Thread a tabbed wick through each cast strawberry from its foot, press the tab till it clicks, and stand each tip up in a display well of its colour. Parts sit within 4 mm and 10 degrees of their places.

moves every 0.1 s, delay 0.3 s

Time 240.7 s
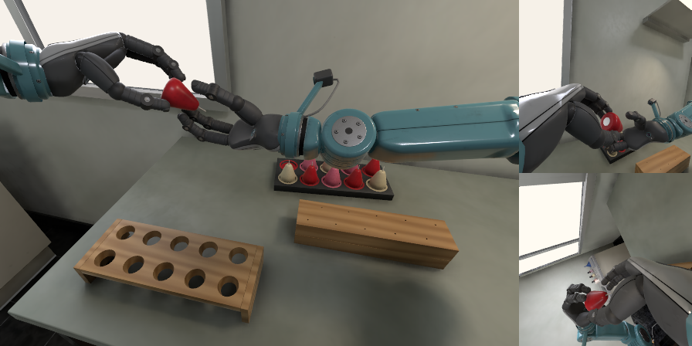C538 R474536336415448497452575545051t515512625i521579626m504578625e596534308 L467531335585553502478540411033t515478624i524430625m506429625e397563263 E484538

Rt500504500i500494500m500495500
Rt500505500i500494500m500495500
Rt500505500i500494500m500495500
R500499500t500505500i500499500m500501500
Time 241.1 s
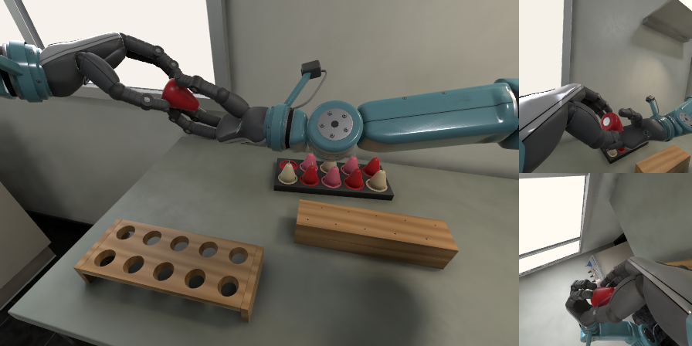C538 R470533336415448497452575545040t515517625i521572626m504572625e591528309 L467531335585553502478540411033t515478624i524430625m506429625e397563263 E484538

Rt500504499i500496499m500499499 Lt501489498i499506499m501505499
Rt501510498i500493498m500496499 Lt500496500i500502500m500502500
R501501500t501515497i500488497m500493498 L498499500t500501500i500499500m500499500
R509506501t502515497 L490494500t500501500i500499500
R518511503501500500500t502516497i499488497m500493498 L481488499t500502500i500498500m500498500
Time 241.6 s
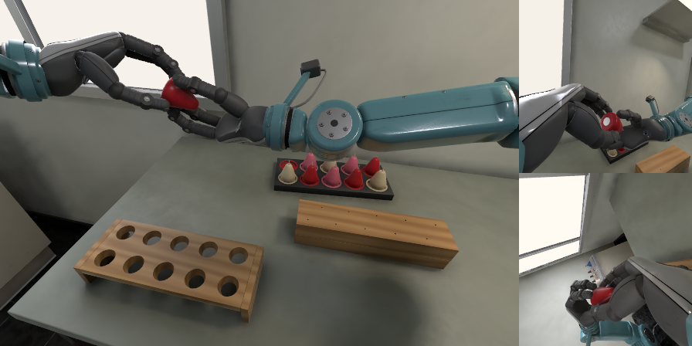C538 R470533336415448497452575545034t515520625i521569626m504570625e591528309 L467531335585553502478540411033t515478624i524429625m506429625e397563263 E484538

R524515509504498497500i499488497 L473481496t500505500i500495500m500495500
R525517515508495492500 L467475491
R523517521511494489500t501517496 L466471486
R519515523512494488500 L470471482
